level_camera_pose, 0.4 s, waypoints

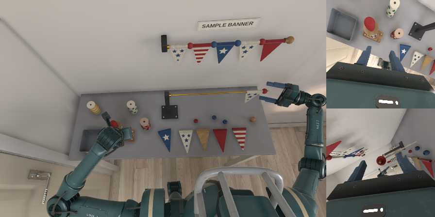R 464 775 440, -93 11 35, 1 97 -26, 86. L -221 747 225, -7 94 35, 98 0 21, 52. Base. Camera 990, -5 91 42, 100 5 0
R616694360407511535501597474086 L445687306493594535598500521052 B500500500

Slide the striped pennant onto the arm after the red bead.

R618697342413543526540590485086
